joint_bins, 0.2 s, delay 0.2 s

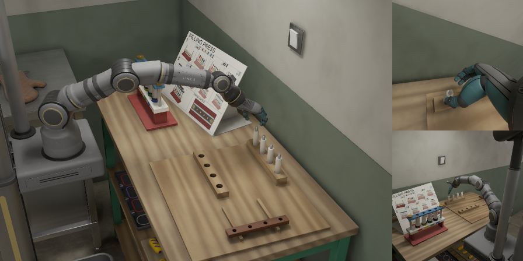R joints 24 56 18 52 -26 33 51, 719 -145 144, 27 28 -92, 70 -71 -1, 42, tips 12 12 105, 18 66 105, 3 67 105. Torso joints 581. Base. Camera -38 -1507 1085, 31 78 -54, 93 -37 0

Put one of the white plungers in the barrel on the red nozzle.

128 129 128 127 128 128 128 133 128 128 128 128 128 128 128 128 128 128 128 128 128
